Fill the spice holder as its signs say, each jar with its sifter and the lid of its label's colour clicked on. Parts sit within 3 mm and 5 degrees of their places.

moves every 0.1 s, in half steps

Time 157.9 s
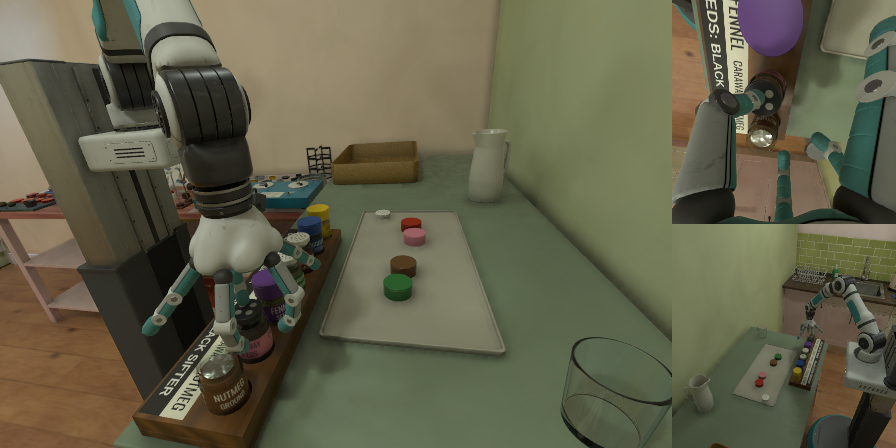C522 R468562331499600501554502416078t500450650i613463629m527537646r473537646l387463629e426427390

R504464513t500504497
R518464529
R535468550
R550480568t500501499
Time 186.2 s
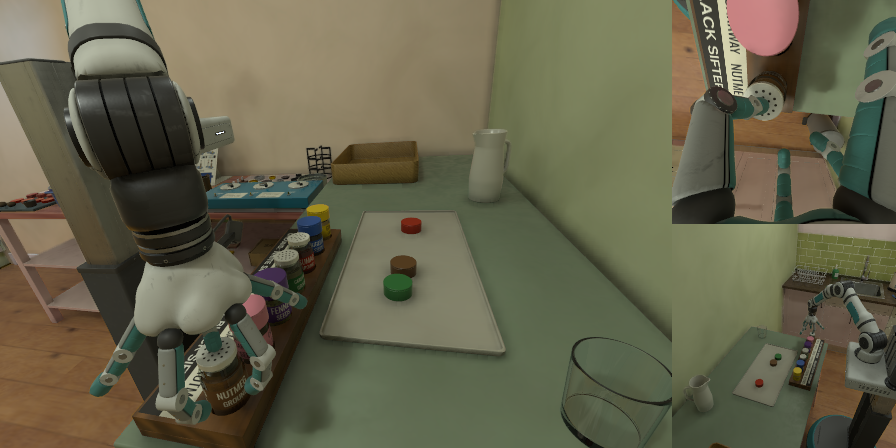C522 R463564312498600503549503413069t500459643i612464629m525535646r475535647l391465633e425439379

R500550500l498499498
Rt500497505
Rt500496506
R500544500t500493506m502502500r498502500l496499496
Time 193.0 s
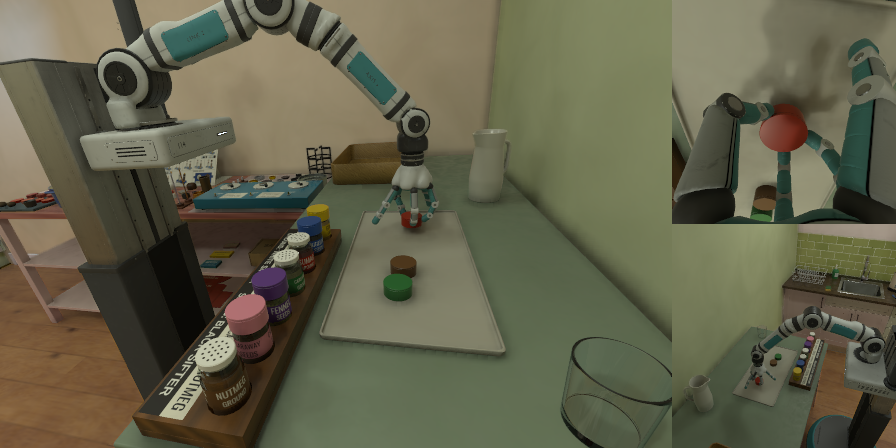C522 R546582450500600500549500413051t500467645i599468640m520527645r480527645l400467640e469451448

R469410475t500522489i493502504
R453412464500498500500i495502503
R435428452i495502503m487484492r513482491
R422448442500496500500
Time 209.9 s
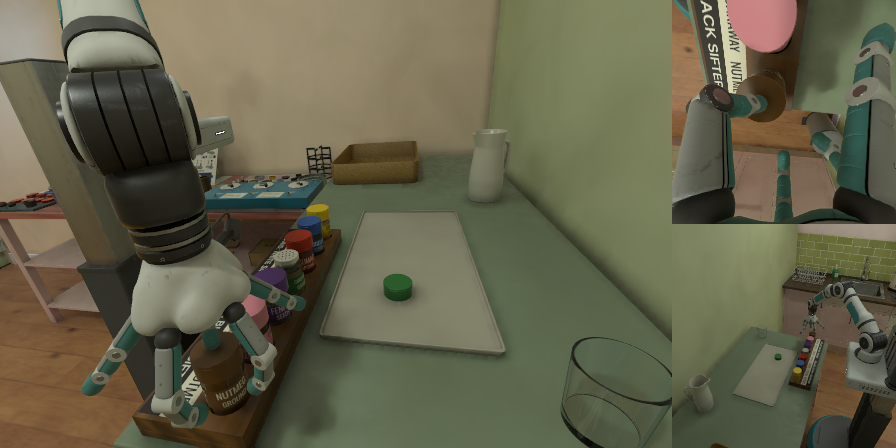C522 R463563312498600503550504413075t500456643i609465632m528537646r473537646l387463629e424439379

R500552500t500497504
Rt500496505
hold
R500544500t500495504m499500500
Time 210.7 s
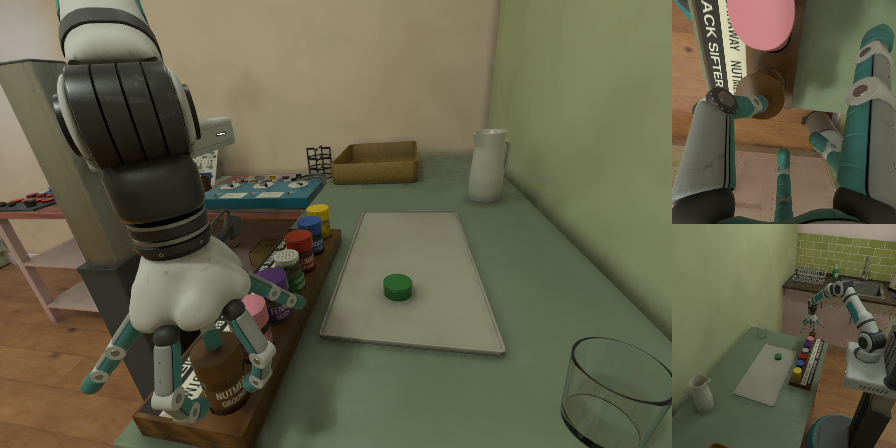C522 R464561311499600502550502413064t500459645i609464633m523532645r477532645l389464631e424437380

R504470511t500498501i504499496m502503501r498503501l499500499
R513474520i504499496
R530482539t500492502
R546488556
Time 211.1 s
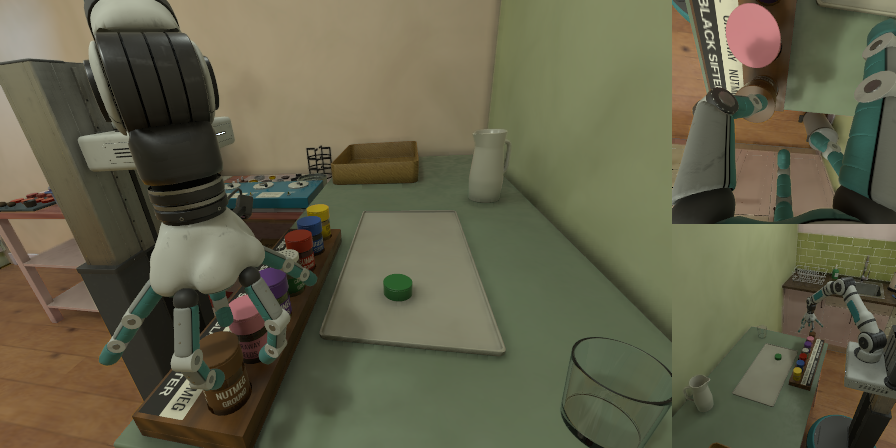C522 R469557317500600500550500413073t500455646i612464630m526536646r474536646l388464630e424432384

R558494572
R565500581500498500500i501500499
R568502583
R568504583500498500500
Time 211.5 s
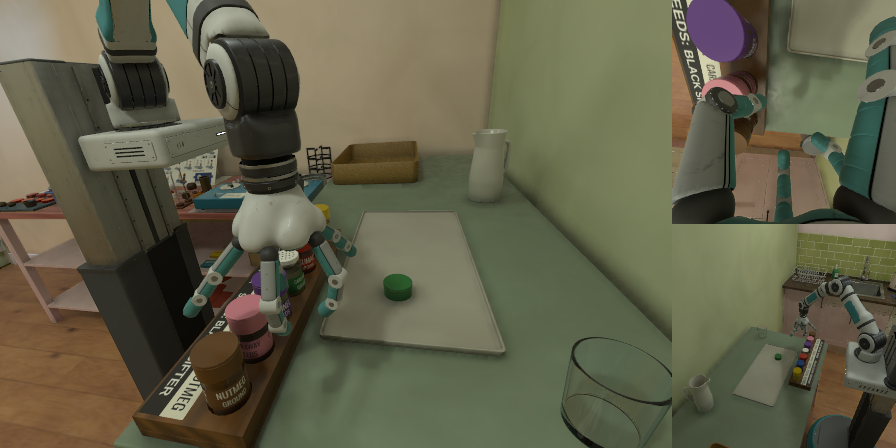C522 R483557333500600500551500414074t500455646i613464629m526537646r473536646l387463629e431429392

R569504581
R567506581500498498500
R569504581500498498500
R568504583
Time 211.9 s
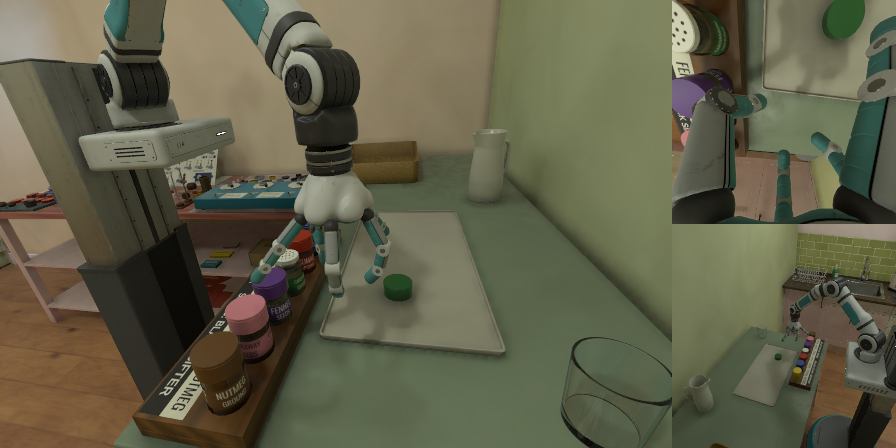C522 R499559351500600499552499414074t500455646i613464629m526537646r473536646l387463629e439428400

R568506583500498500500
R567506581
R567512579502498498500
R563524576502498498500
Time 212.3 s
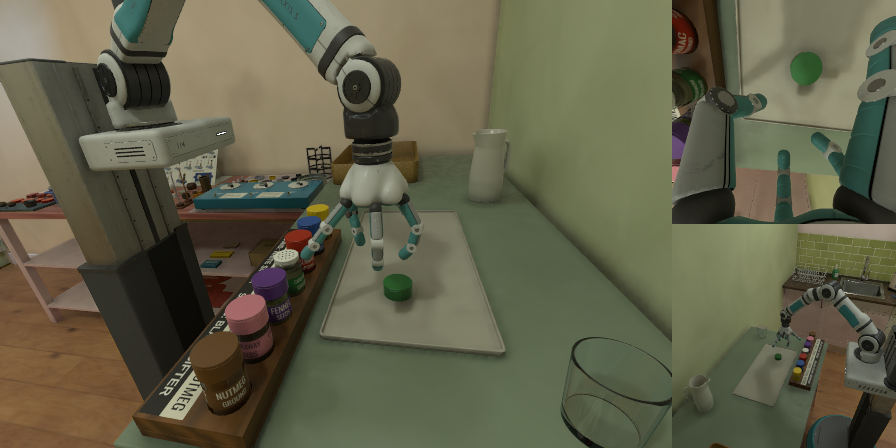C522 R514561368500600500553500415074t500455646i613464629m526537646r473536646l387463629e447431408

R556546567
R548564556500498500500
R531572537
R515566521
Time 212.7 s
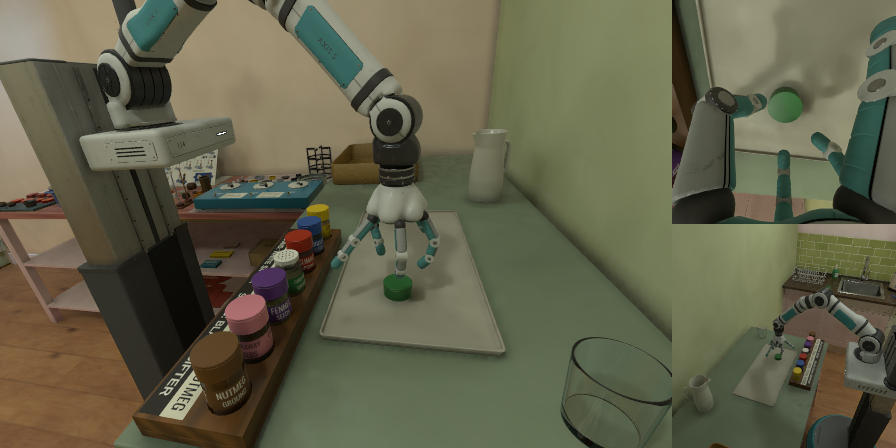C522 R523575379499600500554500416074t500455646i613464629m526537646r473536646l387463629e456441412

R503548507
R500528502
R498512500
hold
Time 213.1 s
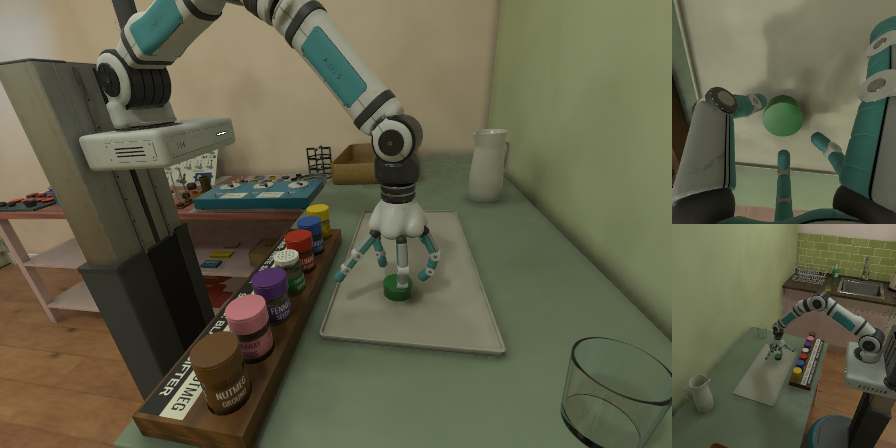C522 R524581379500600500554500416074t500455646i613464629m526537646r473536646l387463629e459446411

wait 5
R498500498
hold
hold
hold
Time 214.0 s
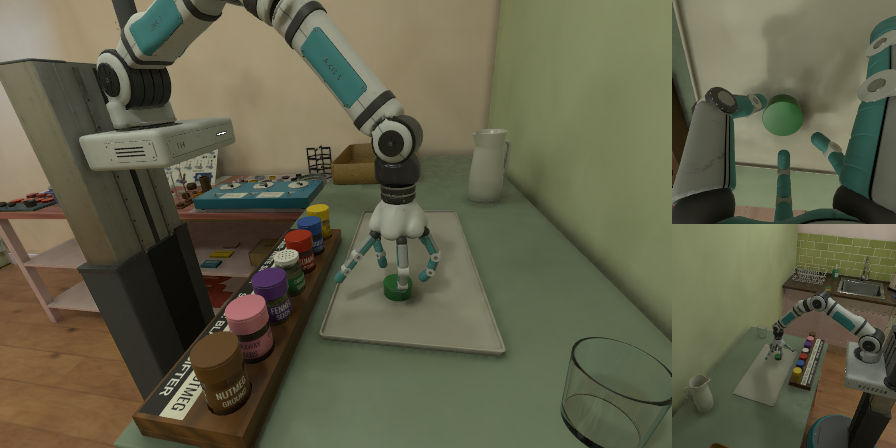C522 R524581379500600500554500416074t500455646i613464629m526537646r473536646l387463629e459446411

R498518502t500503500m498497500r502497500
R498534502t500507500m496495500r504495500
R498534502t500509500m495492500r506492500
R498520500t500507500m496494500r504495500
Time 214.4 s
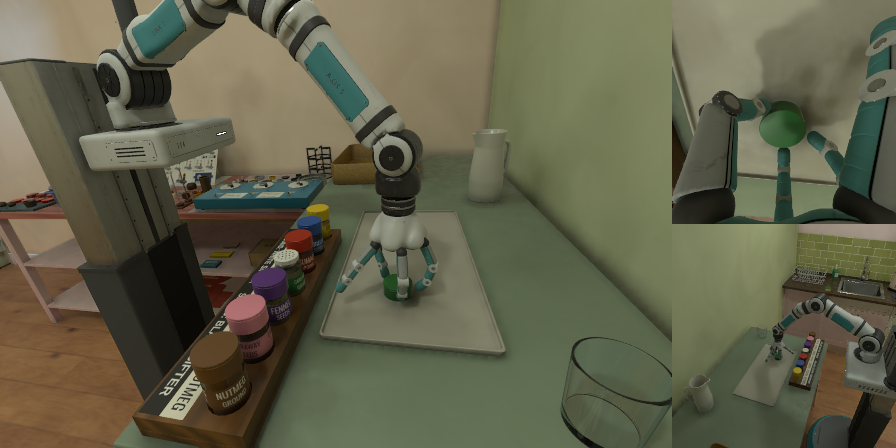C522 R524587379500600500554500416060t500463646i613464629m522531646r478530647l387463629e460450410

Rt500507498i498500502m496494498r504494498l502501502
Rt500517493i496501504m491487494r510487494l505502504
R498498500t500525488i494502505m486481491r514481490l506502505
Rt500525488i494502505m487482491r514481490l506502505
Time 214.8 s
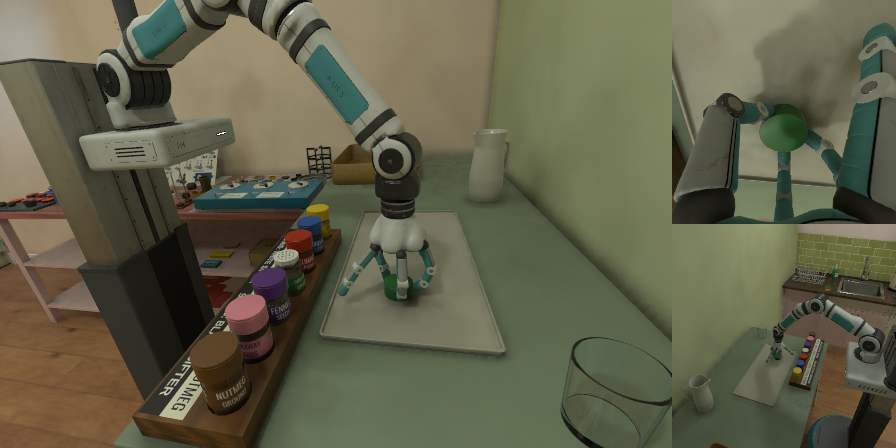C522 R524588379500600500554500416050t500467645i608465633m519526645r480527645l392465633e460451410

Ri494502505l506502505
R498496500t500523489i494502505m488484492l506502505
R496484499500498498500t500522489i494502504r512482491l506502504
R492466501500496498500t500522490i494502504l506502504
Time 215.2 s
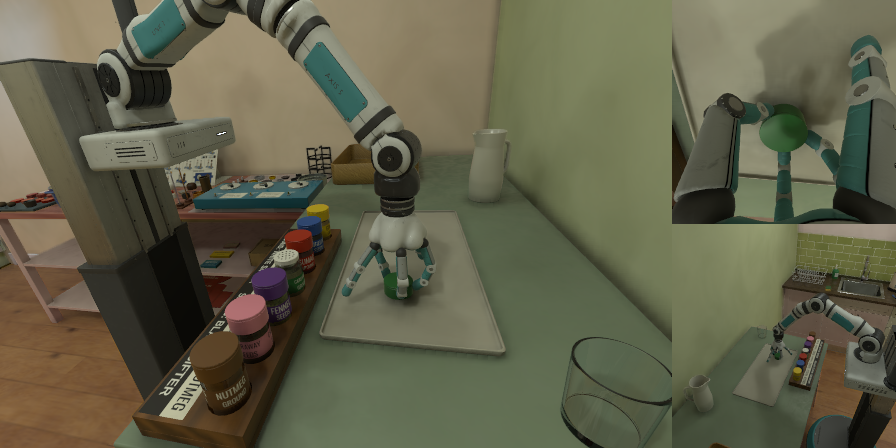C522 R524587379500600500554500416050t500467645i602467638m519527645r480528645l398467638e460450410

R480446501500486500500t500521490i494502504m489485492r511483492l507502504
R464432500500472500500i493502504m489485493l507502504
R442426497500456500500i493502504l506502503
R422428496500440502500t500520491m489486493l505502503
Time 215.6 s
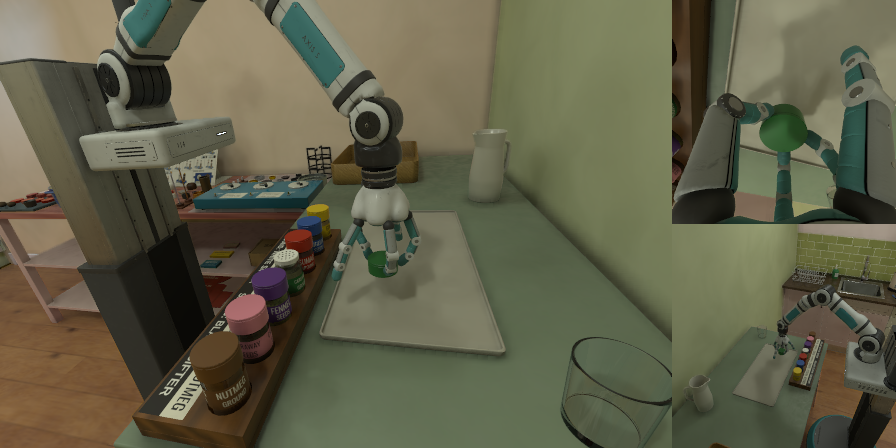C522 R514572379501600500574499433050t500467645i593470643m519527645r480527645l407470643e453436411

R410436496500430502500i496501502r511484492l504501502
R403444497500426500500
R399448499500424500500
R401450499500422502500i498501501m490486493
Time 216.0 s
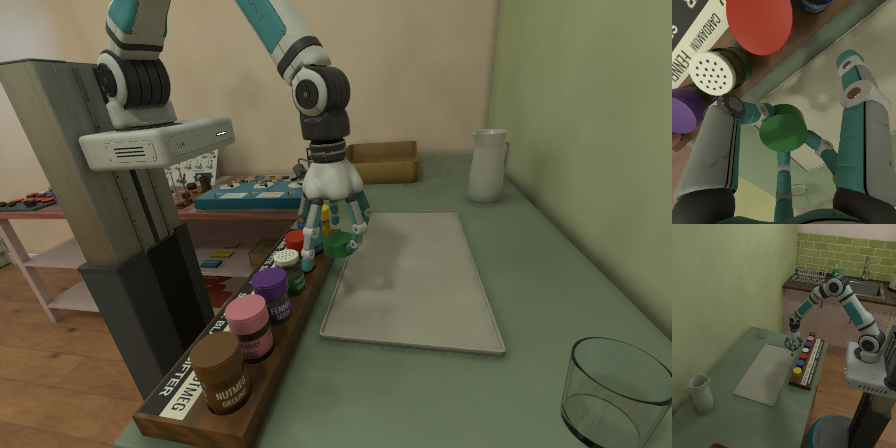C522 R493560379501600500598499482051t500467645i590470645m519527645r480527645l410471645e439420413

R401456497500422502500
R403464497500424502500
R415484497500434502500
R434506498500448502500
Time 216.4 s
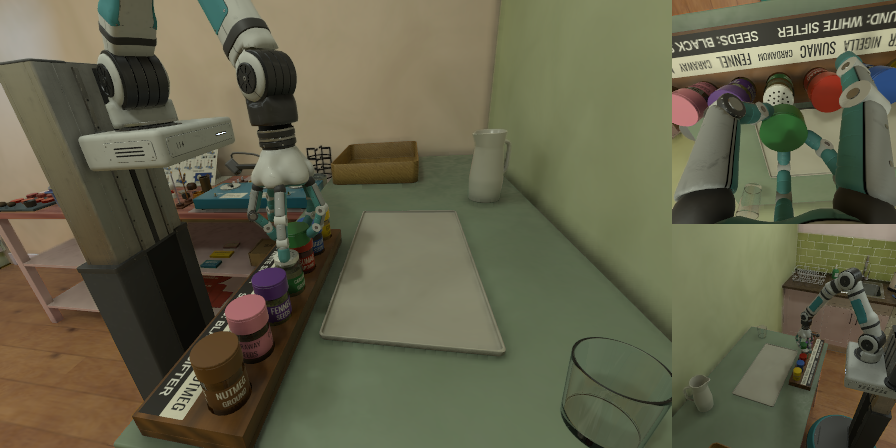C522 R474554378501600500594499534051t500467645i589471645m519527645r480527645l410471645e427410415

R460520500500468502500
R484520500
R496512499500496500500
hold
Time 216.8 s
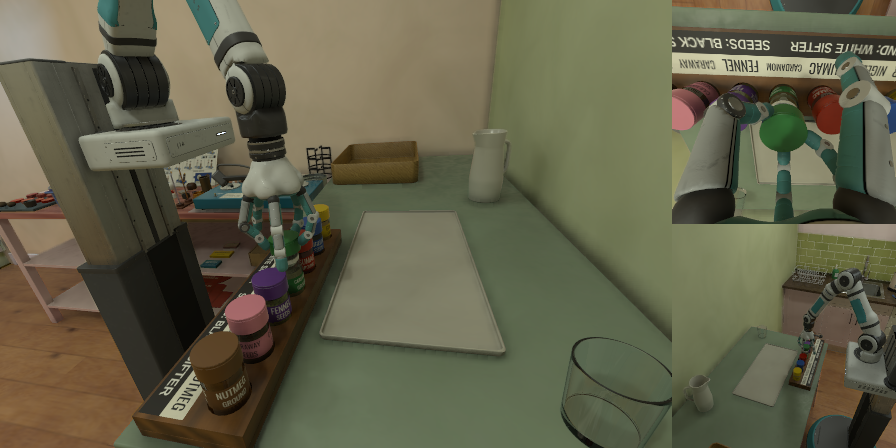C522 R471558378501600500590499544051t500467645i589471645m519527645r480527645l410471645e426410413

hold
hold
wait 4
R496506499
R496516499500502500500
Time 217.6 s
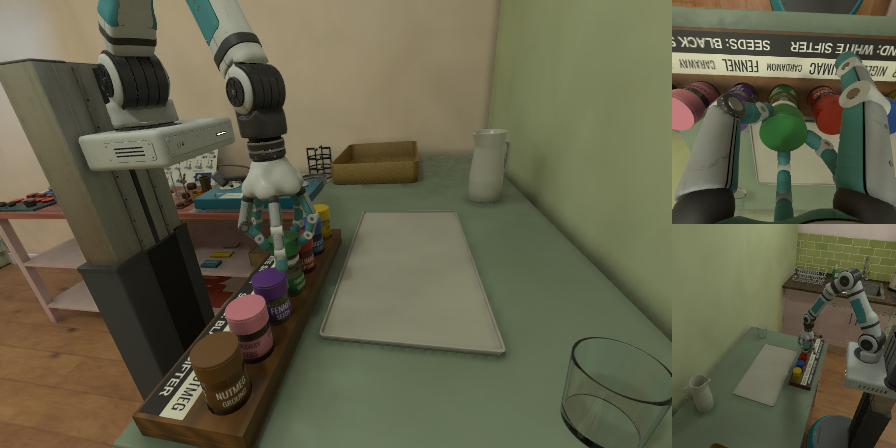C522 R471559378500600500590500544051t500467645i589471645m519527645r480527645l410471645e427411413

R498520500
R498520500
R496522499
R498524500
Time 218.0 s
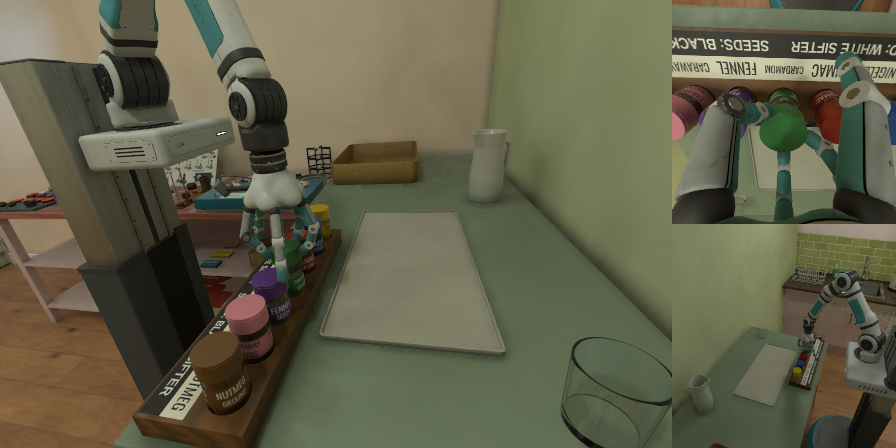C522 R471563378500600500590500543051t500467645i589471645m519527645r480527645l410471645e429413411

R498520502
R496514501
R496506501
hold
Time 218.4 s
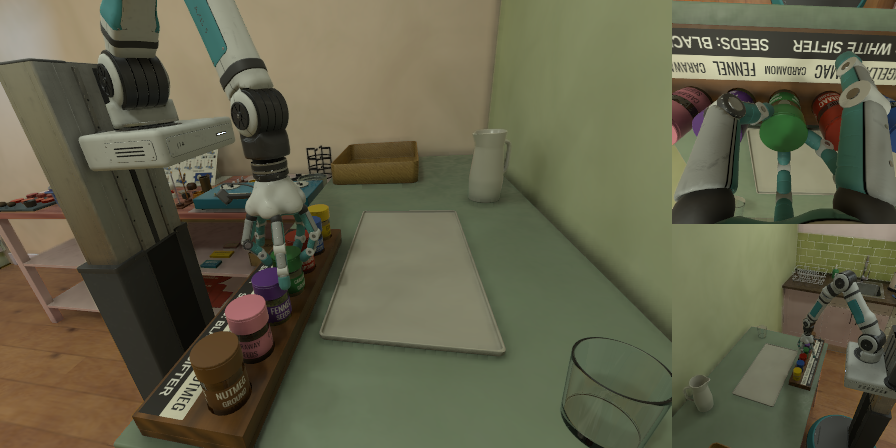C522 R471566378500600499590500543051t500467645i589471645m519527645r480528645l407471644e431415410

hold
Rt500515494m492489495r508488495
R498500502t500505499m497496499r503496499l501500500
Rt500499500m500501500r500501500l500500501
Rl500500501
R496498501m500501500r500501500l501500500
R498492502t500500499m501501500
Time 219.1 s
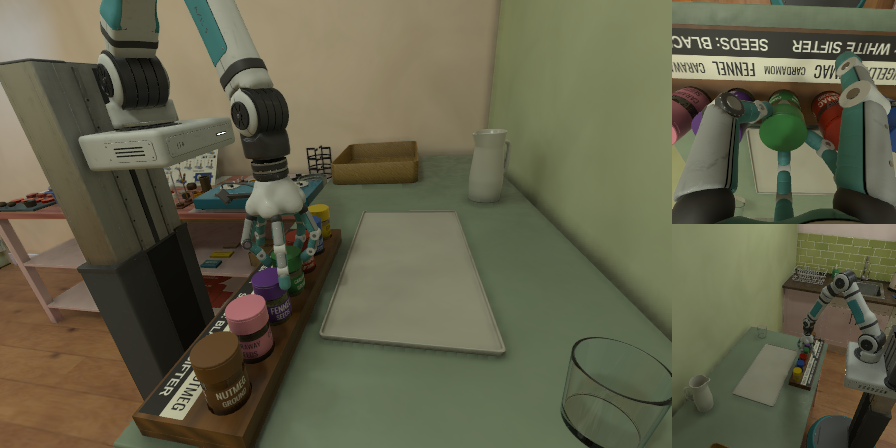C522 R471566378500600500590500543055t500465646i589471645m520528646r479529646l406471644e431415410

R502478500t500498500m502502500r498502500
R508464501500500500500t500492500i508497496m505506500r495506500l494497496
R519468509t500489501i513496492m506508500r494508500l487495492
R530482517t500492501i514495491m505507501l485495490
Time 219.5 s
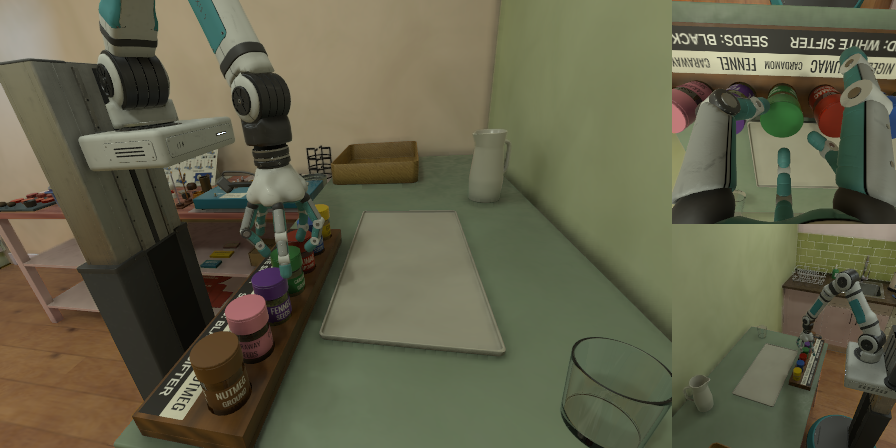C522 R473561379500600500590500543068t500458646i596469642m524534646r475534646l401468640e429412413

R537494520i513496491l488496491
R538500518i511497492l492497493
R526506512t500499500i508498493l495498496
R513510508
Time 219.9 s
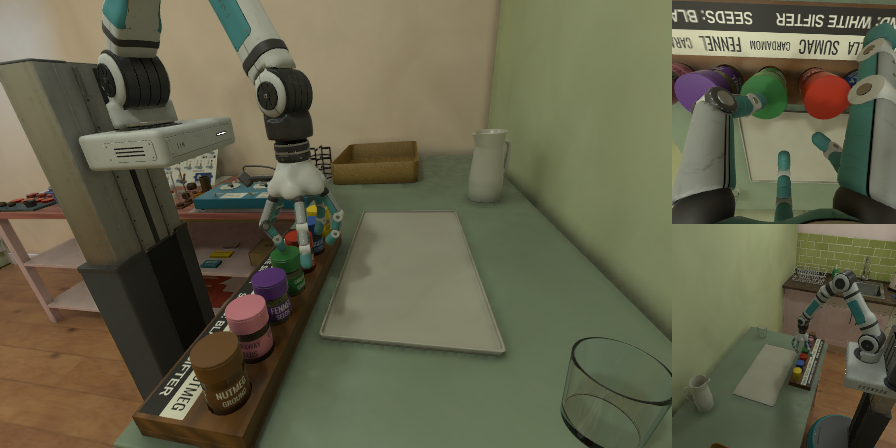C522 R481561382500600500590500543076t500454646i611464631m527537647r473538646l389464630e433414415

R504518503i502499498l499500499
R500526500i502499498
R498536500l499500499
R498544502t500499502i503499497l496499496
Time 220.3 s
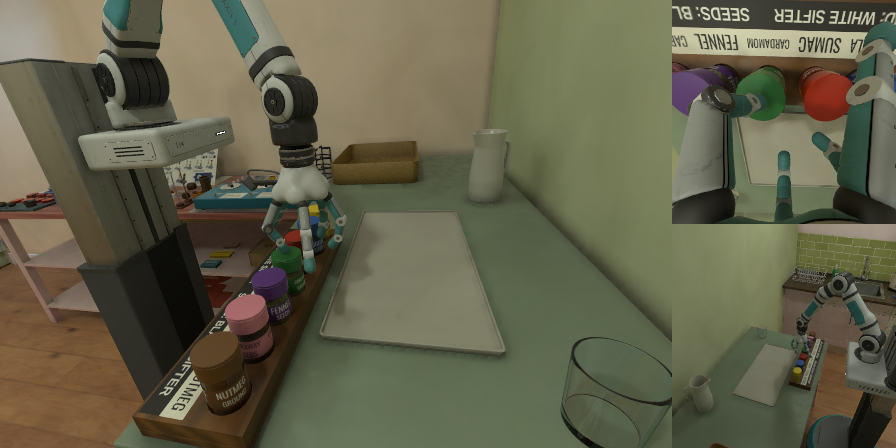C522 R481563382498600498591502542076t500455644i610464632m527537647r473538646l390465632e435416414

R500544502l496499496
Rt500496505l497499497
Rt500495505
Rt500494506
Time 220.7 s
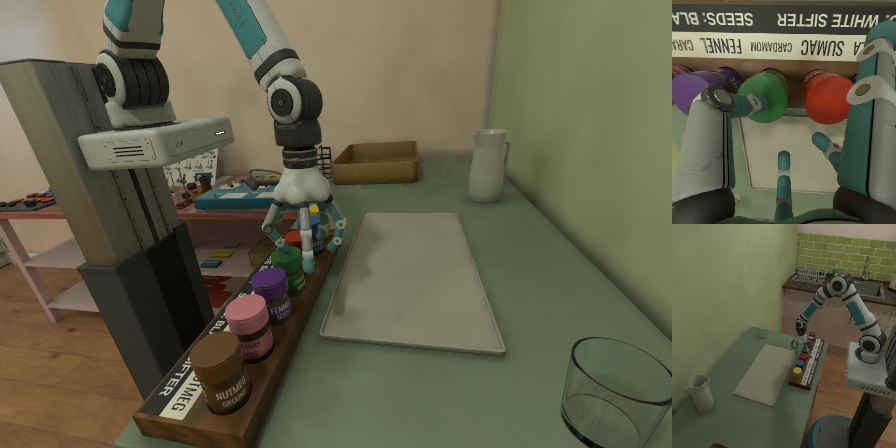C522 R481564382495600496591506542075t500457643i611464631m527537647r473538646l389464631e437417414

R502536502t500491506m502502500r498502501
R501516504t500488506m503504500r498503501
R501496504t500487505m502503500r498503500
R498486502t500487504
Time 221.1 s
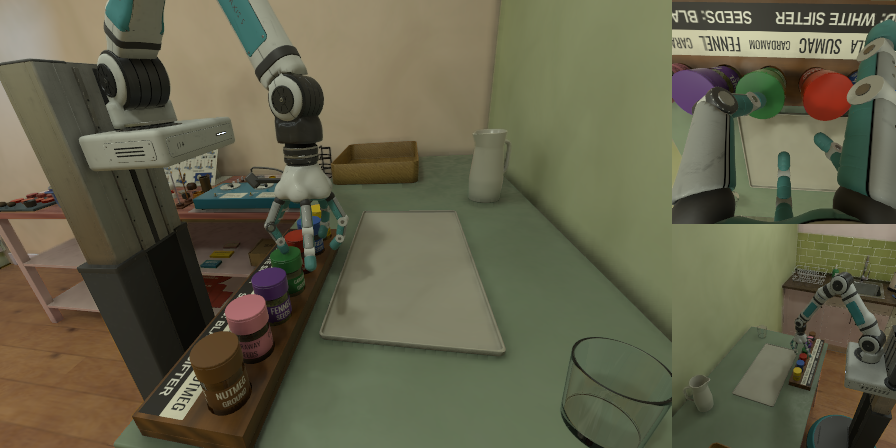C522 R482562383496600497590505542083t500451648i611464631m529540647r471540647l389464631e435416415

R494478501t500491501
R494470501t500497499
R496460501t500505497
R493444503t500507497
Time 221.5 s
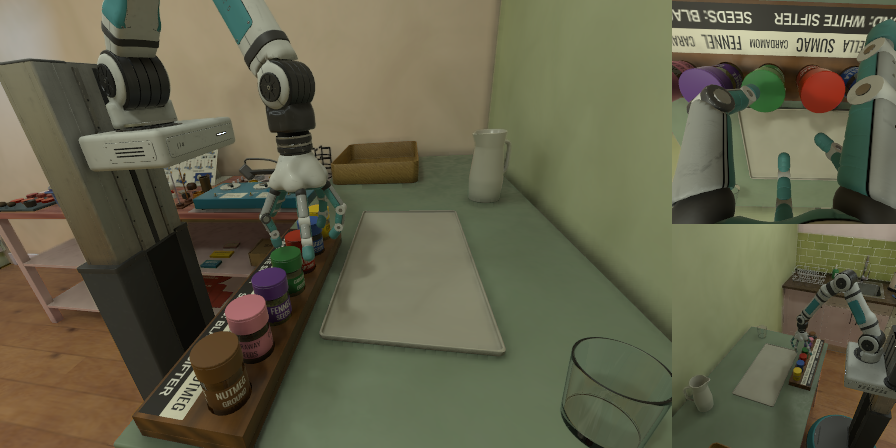C522 R481556383500600500590500543088t500444648i611464631m529540647r470541646l389464631e431412416

R489424506
R476408514
R464404523
R462416525
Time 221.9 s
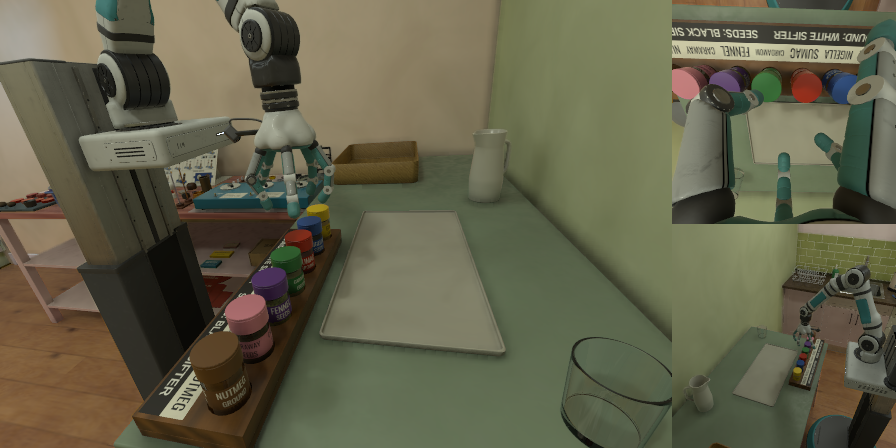C522 R477538386501600500590500543085t500449646i611464631m529540647r470541646l389464631e417402425

R464436523
R473458516
R482474509
R493488503
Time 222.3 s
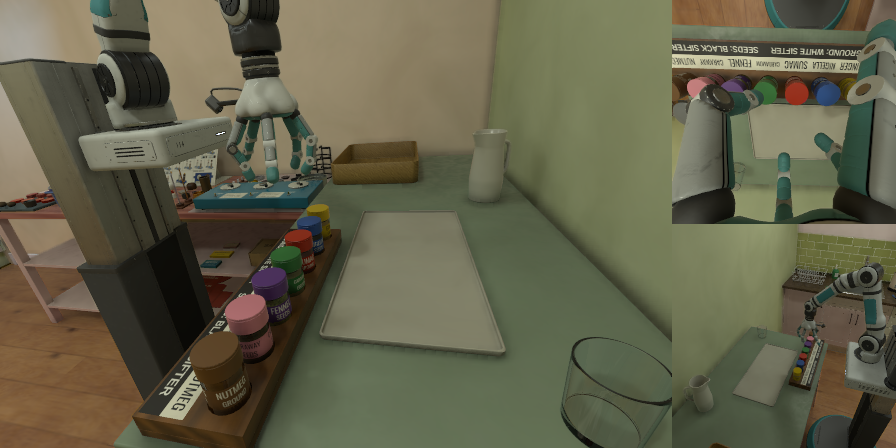C522 R471528390501600500590500543085t500449646i611464631m529540647r470541646l389464631e407397432

hold
R498500500
hold
hold
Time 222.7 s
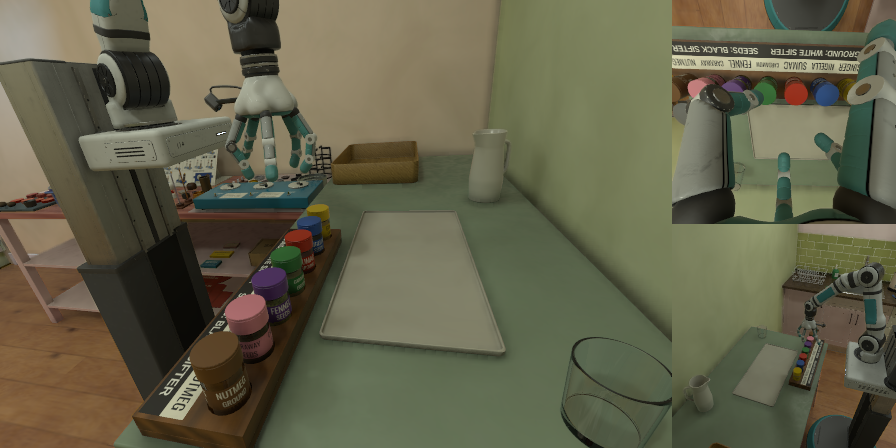C522 R471527390500600500590500543085t500449646i611464631m529540647r470541646l389464631e407397432

hold
hold
hold
hold
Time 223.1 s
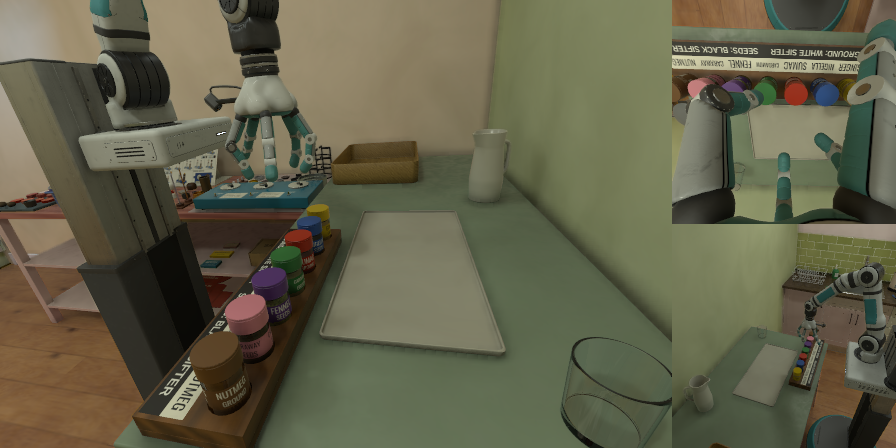C522 R471527390500600500590500543085t500449646i611464631m529540647r470541646l389464631e407397432

hold
hold
hold
hold
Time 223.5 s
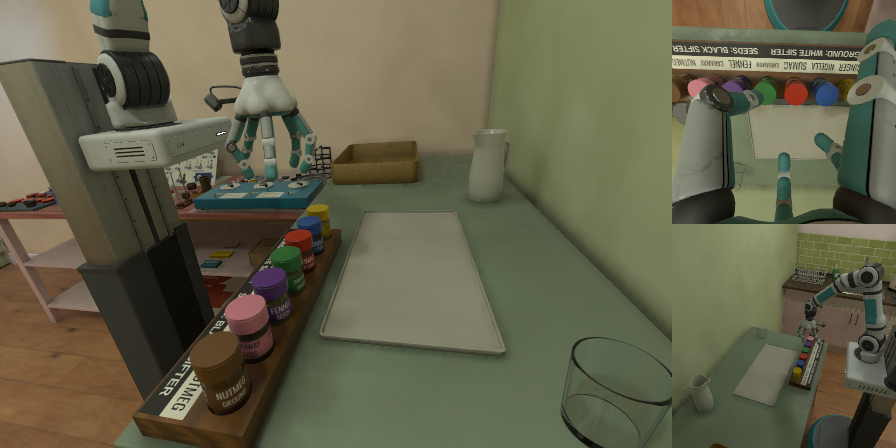C522 R471527390500600500590500543085t500449646i611464631m529540647r470541646l389464631e407397432

done
